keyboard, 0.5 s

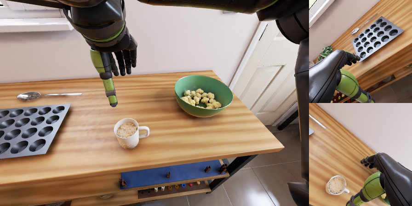R -89 168 246, 0 100 0, -12 0 99, 96, tips 15 -12 123, 21 106 124, 4 106 125, -13 107 122, -28 104 102. L -579 224 -16, 0 100 0, 12 0 -99, 96, tips 15 12 123, 21 -106 124, 4 -106 125, -13 -107 122, -28 -104 102. Base. Head -7 43. Camera 435, 0 68 73, 100 0 0

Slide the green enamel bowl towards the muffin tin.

R> d55 f17 w22 i2 q9 j2 x24 thumb 0 18 1 index 0 -18 1 middle 0 -17 0 ring 0 -18 0 little 0 -9 5 L> d57 f8 w41 i2 e9 l1 x24 thumb 0 -18 1 index 0 18 1 middle 0 17 0 ring 0 18 0 little 0 9 5
